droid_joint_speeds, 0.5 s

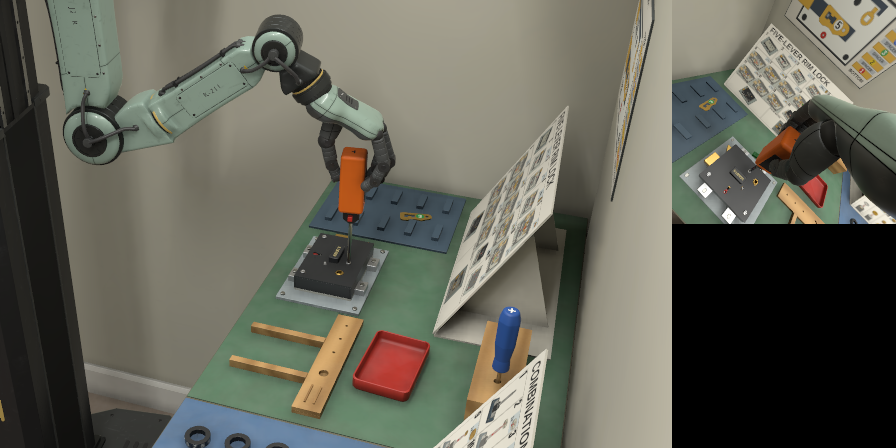R joints 0 -5 132 5 -89 -4, 500 39 218, 1 3 -100, 99 10 1, 36, tips 20 28 148, 27 83 150, 5 82 150, -16 77 145. Torso joints 817. Base. Camera 631 -1249 899, -10 85 -52, 99 14 4

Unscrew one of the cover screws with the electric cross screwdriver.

[0.01, 0.00, -0.02, 0.01, 0.01, 0.00, 0.82, 0.000, 0.000, 0.000, 0.000, 0.000, 0.000, 0.000, 0.000, 0.000, 0.000, 0.000, 0.000, -0.001, 0.000, 0.000, 0.000]
